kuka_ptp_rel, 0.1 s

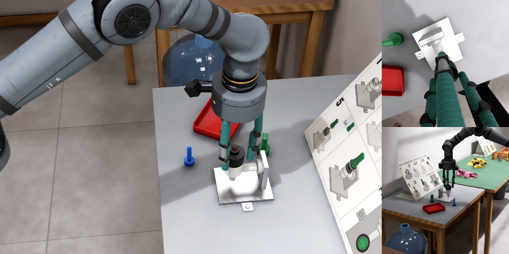R joints 16 -35 56 73 -16 59 -16, 646 110 109, 0 0 -100, 33 -94 0, 52. Torso joints 835. Camera 485 -597 936, 7 69 -72, 99 -11 -1

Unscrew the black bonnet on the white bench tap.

PTP_REL {A1 -0.46, A2 0.74, A3 -0.39, A4 0.62, A5 0.25, A6 -0.34, A7 11.63}
